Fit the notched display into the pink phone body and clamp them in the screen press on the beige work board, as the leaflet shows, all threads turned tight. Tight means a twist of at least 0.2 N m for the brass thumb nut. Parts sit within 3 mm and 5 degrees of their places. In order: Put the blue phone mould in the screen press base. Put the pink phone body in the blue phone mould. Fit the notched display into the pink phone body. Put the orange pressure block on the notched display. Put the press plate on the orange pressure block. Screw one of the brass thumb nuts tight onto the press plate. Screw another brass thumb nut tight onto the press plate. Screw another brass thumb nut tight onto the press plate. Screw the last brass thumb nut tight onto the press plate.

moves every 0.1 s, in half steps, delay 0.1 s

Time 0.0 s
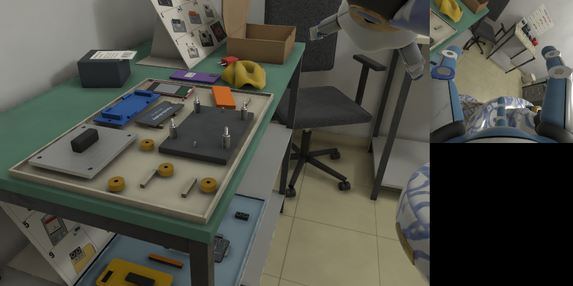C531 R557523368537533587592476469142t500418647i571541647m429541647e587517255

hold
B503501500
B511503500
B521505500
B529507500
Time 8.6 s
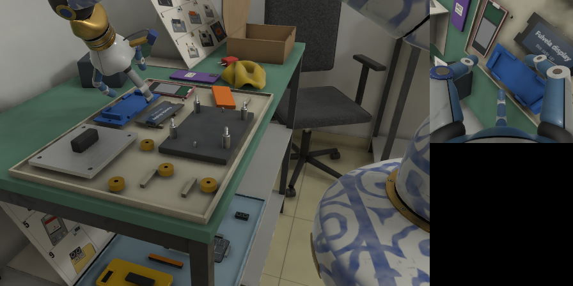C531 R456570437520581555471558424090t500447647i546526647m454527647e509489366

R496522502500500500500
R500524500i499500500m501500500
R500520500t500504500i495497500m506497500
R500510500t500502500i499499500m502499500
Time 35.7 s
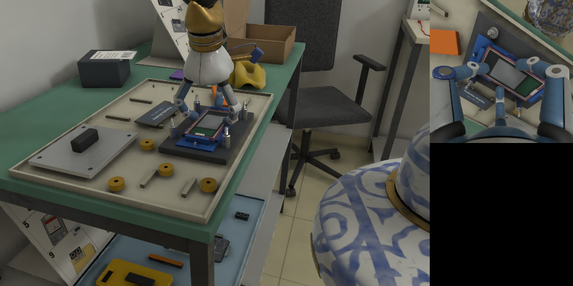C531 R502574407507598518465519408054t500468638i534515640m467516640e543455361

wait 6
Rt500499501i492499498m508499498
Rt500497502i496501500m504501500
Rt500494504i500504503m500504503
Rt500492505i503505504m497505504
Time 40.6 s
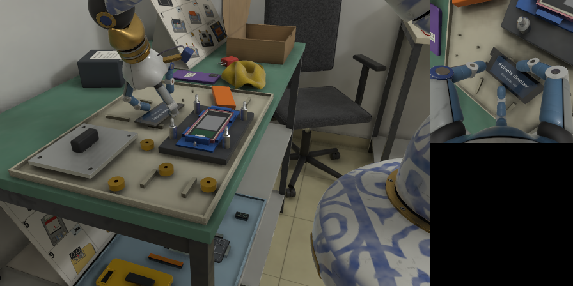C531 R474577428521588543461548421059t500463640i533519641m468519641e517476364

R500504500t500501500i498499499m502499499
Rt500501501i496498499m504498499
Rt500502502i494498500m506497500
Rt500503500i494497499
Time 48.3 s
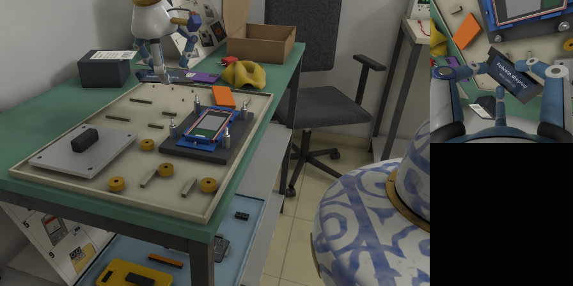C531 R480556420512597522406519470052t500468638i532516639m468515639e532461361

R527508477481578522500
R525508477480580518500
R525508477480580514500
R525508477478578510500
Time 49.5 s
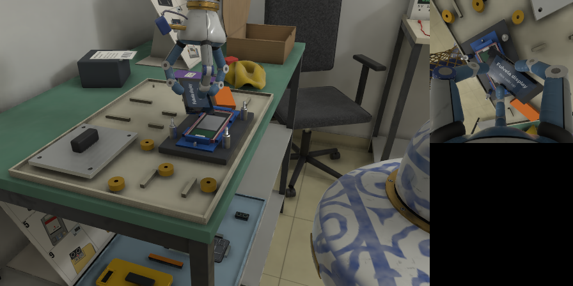C531 R495562404489594469489530595052t500468638i532516639m468515639e539459366

R522530476470566483500
R516538486479544488500
R509538496490520493500
R503524496
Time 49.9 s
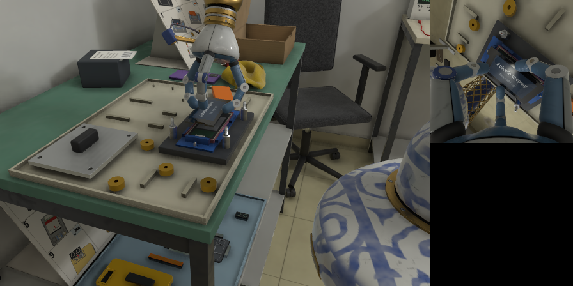C531 R499568400484589457530546584052t500468638i532516639m468515639e537462370

hold
R500500500
R500500500500500500500
R500500500
hold
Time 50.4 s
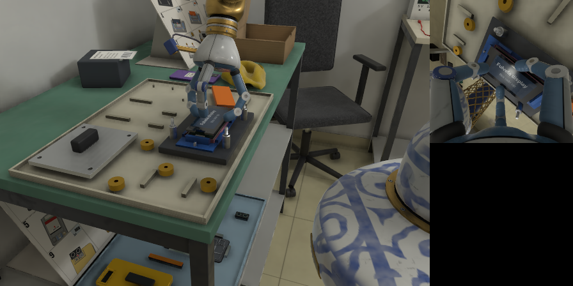C531 R499570400484589457531546583052t500468638i532516639m468515639e537463370

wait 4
R499508503502498499500
R498516505504498498500
R498512505
hold
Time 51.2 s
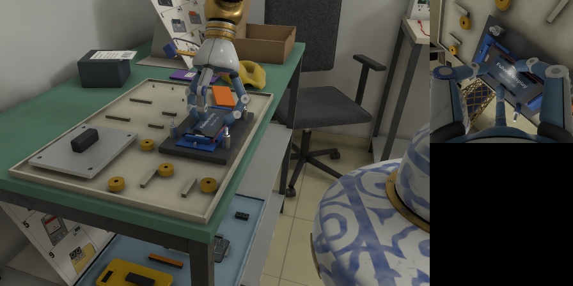C531 R499573401485589458530545584052t500468638i532515639m468515639e536464371

hold
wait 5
Rt500502499i491498497m509498497
R499500498t500507497i484494493m516494493
Rt500512495i477490489m523490489
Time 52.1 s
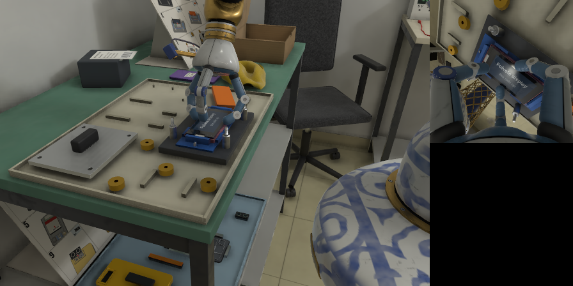C531 R499573401485589458530545584050t500471637i532515639m468515639e536464371

Ri478491490
Rt500501501i483494495m517494495
Rt500490506i495501501m505501501
R498498496t500482508i503508504m496506504
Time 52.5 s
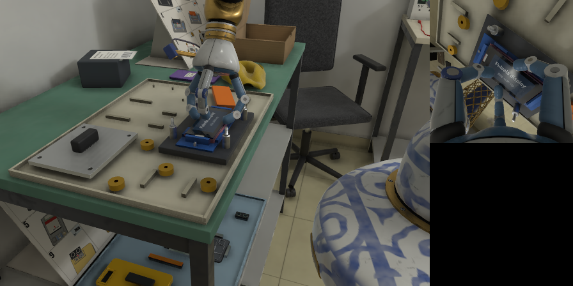C531 R499573401485589458531545584046t500476637i532512639m468512639e536464371

R499498498t500485506i505507504m494507504
Ri506508504m494508504
Rt500495502i506508504m494509503
Ri506509503m496508502
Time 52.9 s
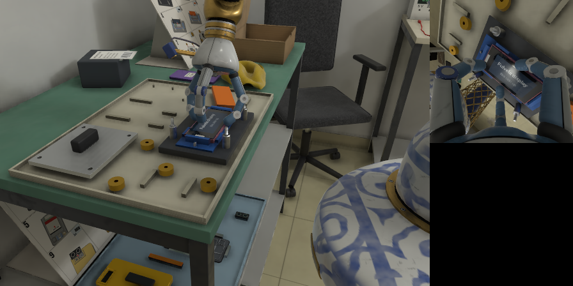C531 R499572401485589458530545584062t500461643i532516642m463520644e536463371

Rt500500499i507510503m500501500
Rt500501499i508511503m502498499
Rt500499500
Ri509512503
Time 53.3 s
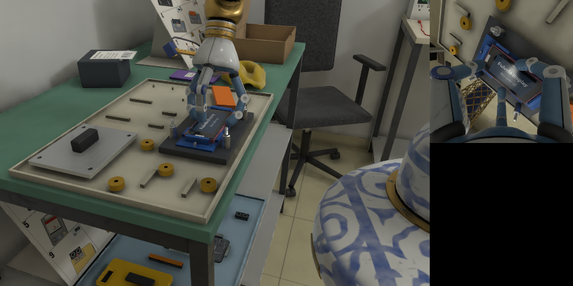C531 R499572400484589458530545584063t500459643i533517642m464521643e536463371

R499502503t500499501i510513503
R499500503i510514503
R500500500i510513502
Ri510513502
R499502503
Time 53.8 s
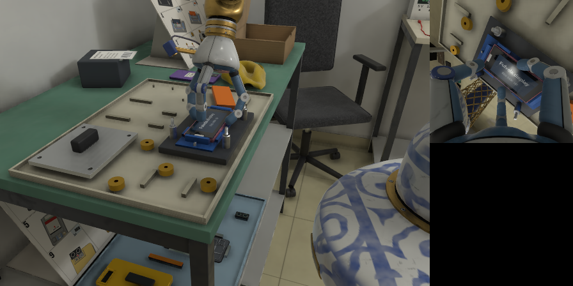C531 R499571400484589458530545584066t500459644i534520644m464521643e537463370

Ri510511501
R499502503
hold
Ri503502500
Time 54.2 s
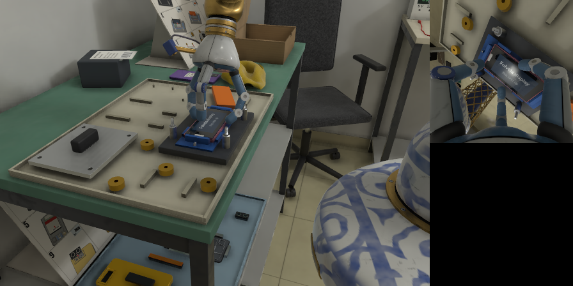C531 R499571401484589458530545584072t500459644i541528645m464521643e536463370

R500498500i495493499
R500482500i493491499
R500468500
R502476499i497496499
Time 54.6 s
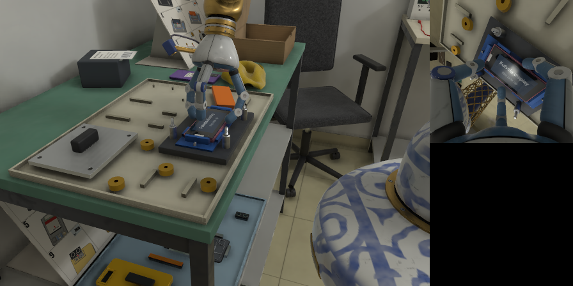C531 R499569401485589458531545584069t500459644i538523644m464521643e537462369

hold
hold
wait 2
Rt500494502i505503502m495503502
Rt500481505i516509505m484509505
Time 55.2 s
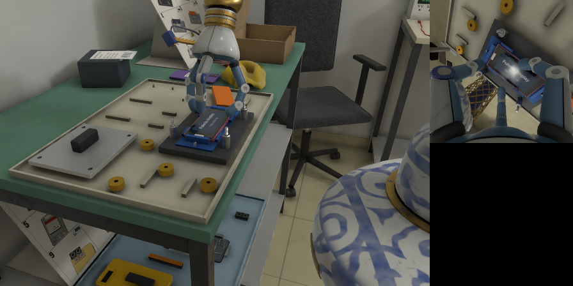C531 R499567401485589458530545584067t500459644i536521643m464521643e538461369

Rt500469505i528516505m472516505
Rt500466501i528516502m472516502
Rt500479498i521512498m479512498
Rt500488498i510506498
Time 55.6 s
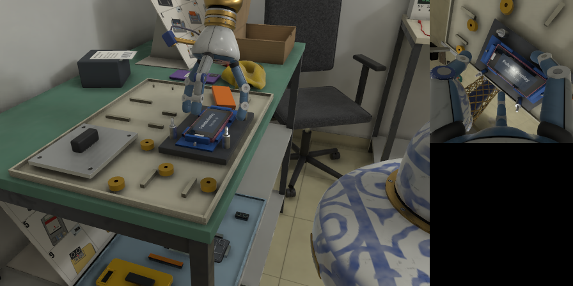C531 R499567401485589458530545584133t500424648i564537648m436537649e538461369

Rt500495499
Rt500497499
R500496500t500500499
R500478500t500501500
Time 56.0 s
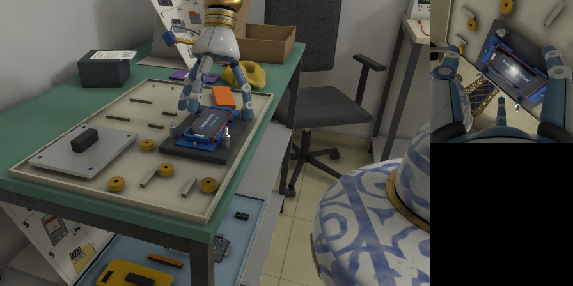C531 R499567401485589458530545584142t500417647i571541647m429541647e538461369

R499458503503498501500
R501434506512486508500
R502422514524472518500t500503500i498499500m503498500
R506444522538454524500t500509500i493496500m508495500
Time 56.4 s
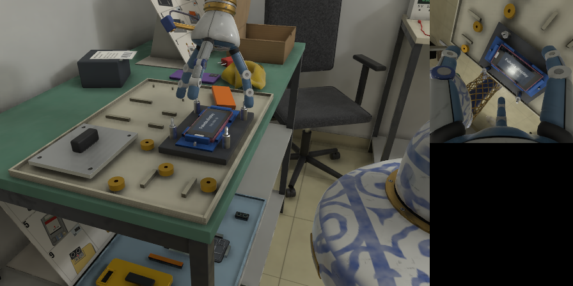C531 R499556402484591463522540589142t500418647i571541647m429541646e544455363

R506476528550440527500t500512500i490494500m511494500
R505498529556432525500t500511500i491495500m510494500
R507508530558430521500t500508500i491495500m510494500
R507512530562432515500t500506500i491495500m510494500
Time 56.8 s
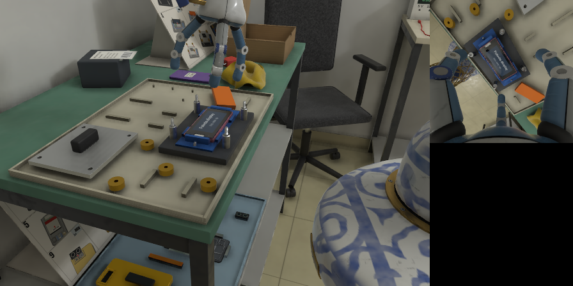C531 R500551409476597489474504597122t500431647i560535647m441534647e553449355

R507512530563432508500t500505500i491495500m510494500
R505510531563432502500t500506500i491495500m510494500
R506512532562432495500t500507500i491495500m510494500
R506512532561432485500t500508500i491495500m510494500
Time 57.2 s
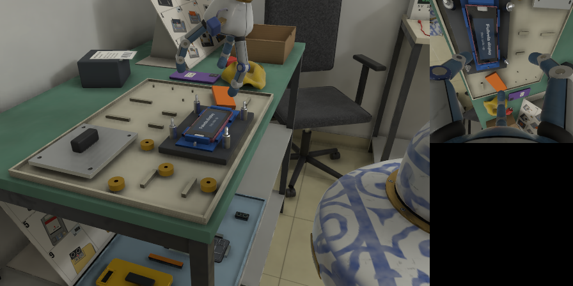C531 R501554416469593520432463563100t500438647i550529647m453527647e559446351

R507514534560432477500t500508500i491495500m509495500
R505514535557432471500t500508500i490494500m504498500
R505516535552434465500t500508500i496498500m504498500
R505516535549436458500t500508500i496497500
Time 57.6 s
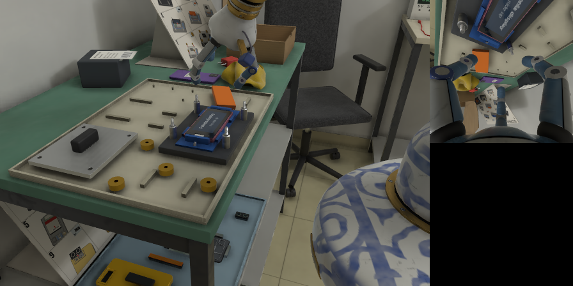C531 R503557425469585543407464503078t500448647i539523647m462522647e556447351

R504516538545436450500i499499500m501500500
R505514540538436445500t500505499i490494498m509495498
R506514541534438440500t500502500i498499500m501500500
R506514541529440434500t500504499i496498499m503498499
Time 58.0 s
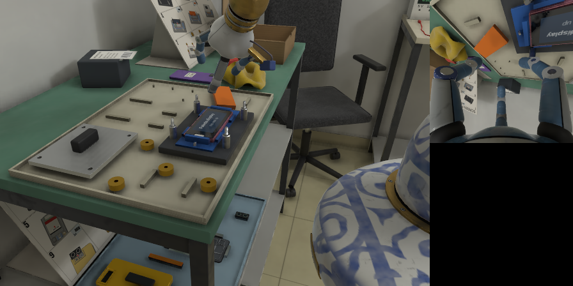C531 R504560433476580555413507452066t500455647i534519646m466519646e543451349

R505514540523440432500t500502500i503502500m496502501
R506514541518440430500t500502500
R506514541515440429500
R505516540512442431500
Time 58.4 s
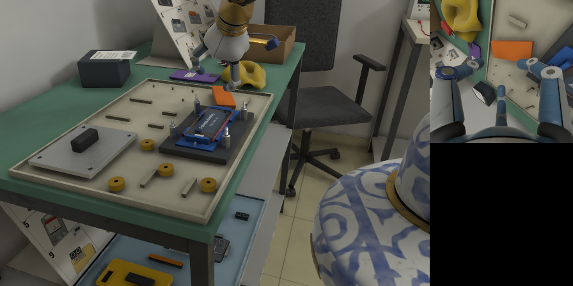C531 R506563442491580559459551425066t500458647i535520646m464520647e534456351

R503520536509446434500
R504526527506460451500e463530515
R500528515502476471500e466528507
R499518507500488487500e479516503
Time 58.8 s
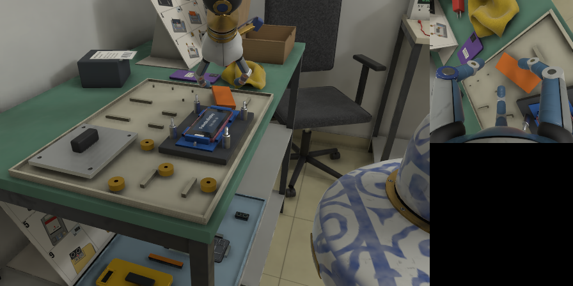C531 R507568448503578562511561422067t500458647i536521646m464521647e527462356

Re492506502
hold
hold
hold
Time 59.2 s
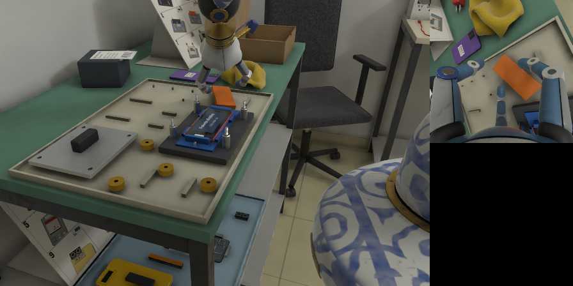C531 R507569449504578562516561422067t500458647i536521646m464521647e526463356

R504504500493500514500
R506510499487498528500
R509516500483498534500
R507520501484498532500t500503500i498499500m503499500
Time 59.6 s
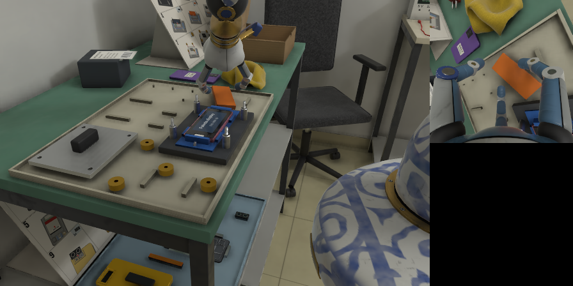C531 R508571449493582557508558419067t500458647i536521646m464521647e534460363

R505524502490498520500t500502500
R503522501495498509500t500506499i493496499m508496498
R499514498t500503500i497498500m503498500
R500504500499500503500t500505499i495497499m505497499
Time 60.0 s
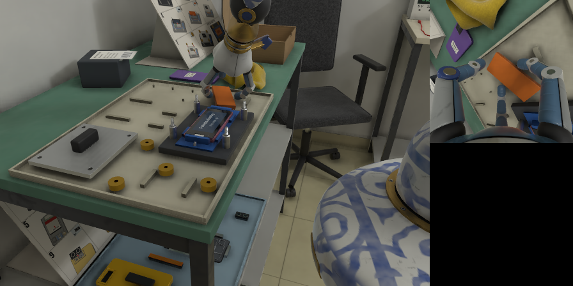C531 R508576449483584552503553415058t500462646i532518646m468519646e538460368

Rt500500501i501500501m499500501
Rt500502500i499499500m501499500
R499500498t500504501i497498501m500500501
Rt500505500
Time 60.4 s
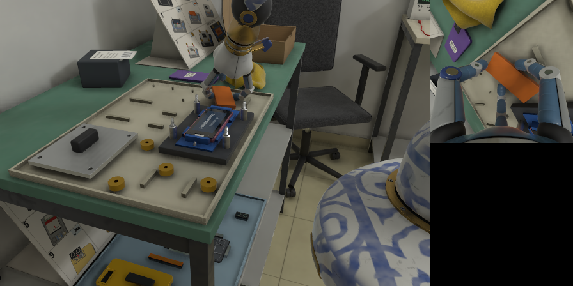C531 R508576449482584552502553415055t500464647i531517646m469518646e539460368

Rt500505500i499500500
Rt500502499i497499499m504498499
Rt500504498i492496497m509495497
Rt500507497i487493496m514492495
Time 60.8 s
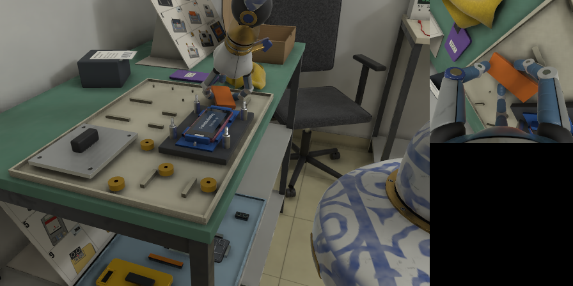C531 R508576449482584552502553415050t500470646i530516647m470517647e539460368

Rt500508497i486493495m514492495
hold
hold
hold
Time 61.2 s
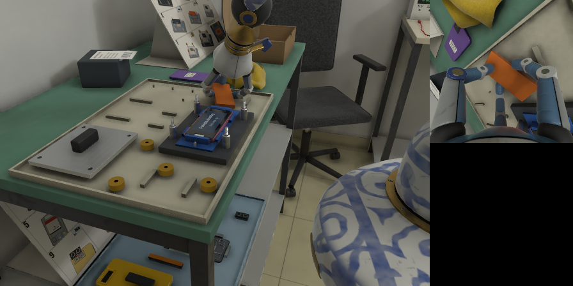C531 R508576449482584552502553415040t500478643i528512645m471512646e539460368

hold
R500478500
R498458492499502498500
R494446463494512496500
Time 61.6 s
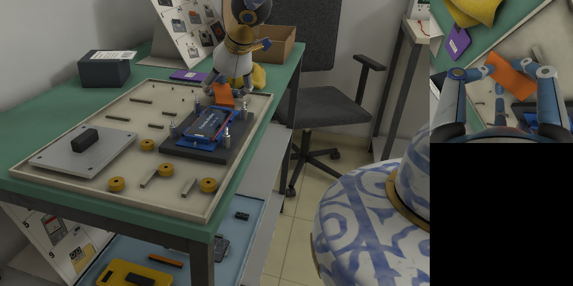C531 R508573449482584552502553415040t500478643i528512645m471512646e542458367

R486444432489522494500
R481454407488528492500
R480468395487532491500
R480474390486534489500
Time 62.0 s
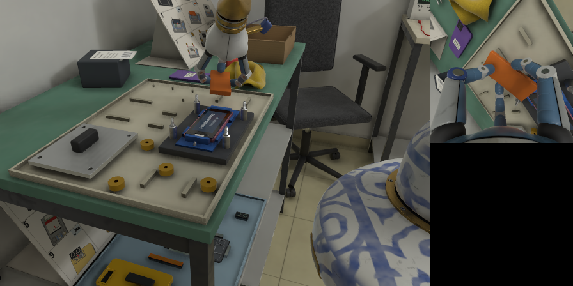C531 R505563433494588548489547412040t500478643i528511645m471511646e546451355

R481480392488536488500
R482502405490532489500
R484528424493526490500
R491544456
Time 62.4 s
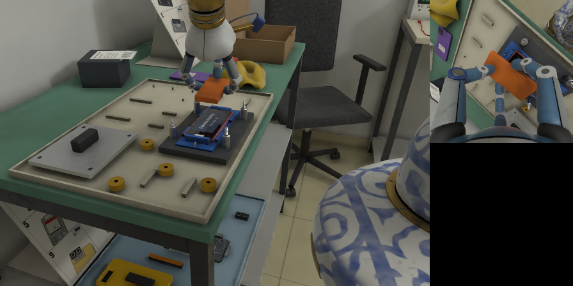C531 R502561411511591541472542414040t500478643i528511645m471511646e543451349

R496544482496506497500
R500526496
R502508499498500501500
R502500499
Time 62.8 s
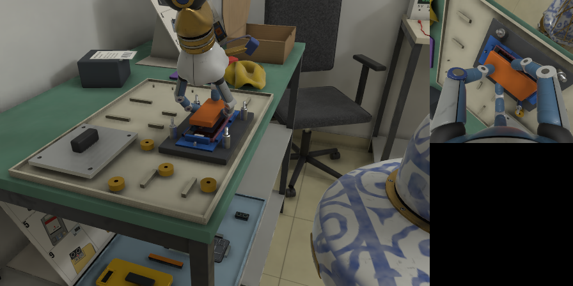C531 R501569407515591538468541414040t500478643i528511645m471511646e539453350

hold
hold
hold
hold
R501508497
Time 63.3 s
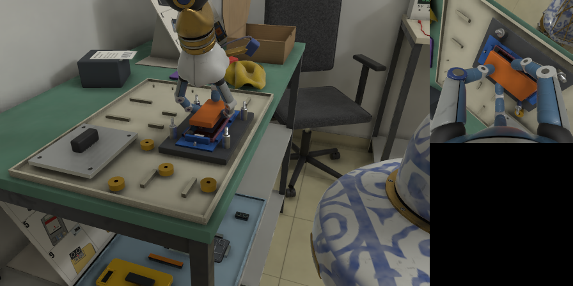C531 R501569407514591538468541414040t500478643i528511645m471511646e539453350

R500516496497498499500
R500514496
hold
hold
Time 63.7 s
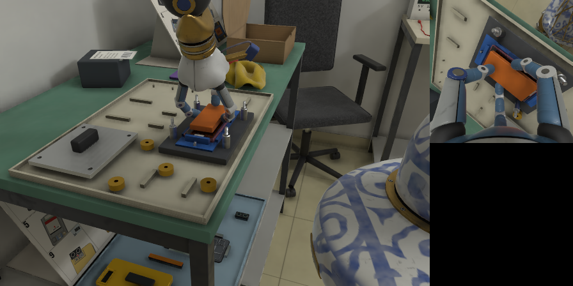C531 R501571406514592537469540414040t500478643i528511645m471511646e537454350

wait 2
Rt500498501i489498497m511497497
Rt500492502i496502499m504501499
Rt500484503i504506501m496506501
Rt500484503i507508501m493508501
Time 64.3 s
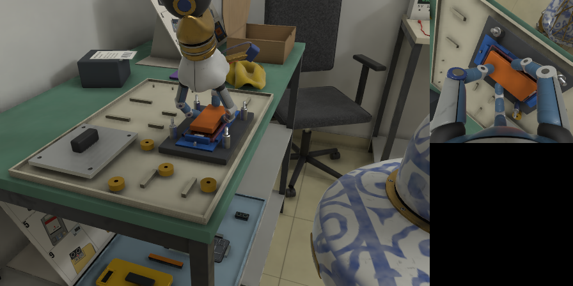C531 R501571406514592537469540414044t500474644i529512645m471512646e537454350

R500498500i507508501m493508501
Rm494509501
Ri501502500m497505500
Rm500501500
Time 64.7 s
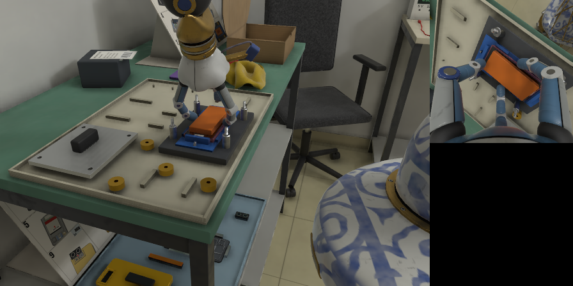C531 R501571406514592537469540414066t500460647i536521647m464521647e538454350

hold
hold
R500498500m501499500
hold
R500498500
R500498500
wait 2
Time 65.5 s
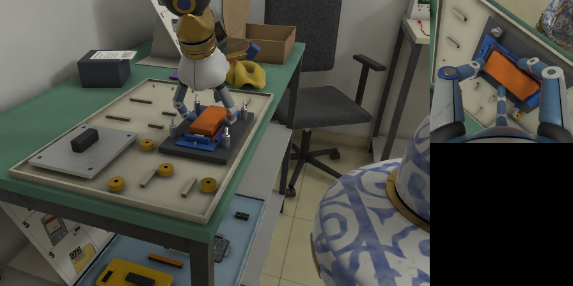C531 R501570406514592537469540414065t500460647i535521646m465520647e538453350

hold
R500478500
R496456500502504504500
R480442496501524517500
R460444490501546530500t500497500i502501500m498501500
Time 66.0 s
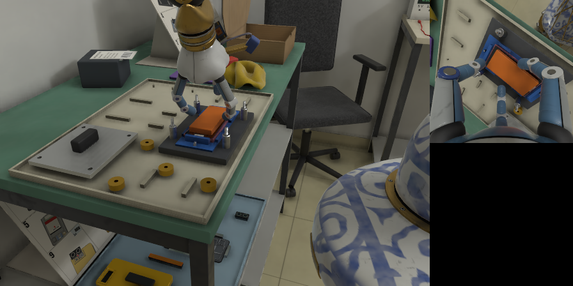C531 R500564406513592537465539415065t500460647i535521646m465520647e543451348

R442464485500564542500t500494500i505503500m495503500
R434488482499574549500t500494500
R432500481495578551500i504502500
R432504481491578551500
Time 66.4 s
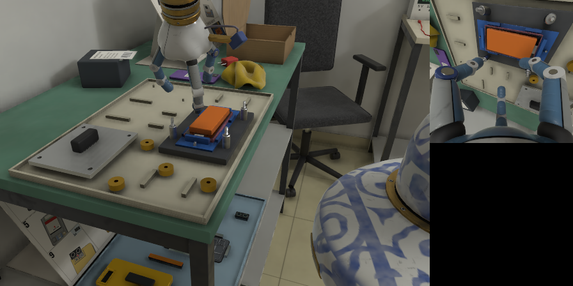C531 R487558403500594534419520444074t500455647i539523646m461523647e542450346

R433506480486578551500
R432506481483578550500
R432506481480578547500
R432506481477578546500
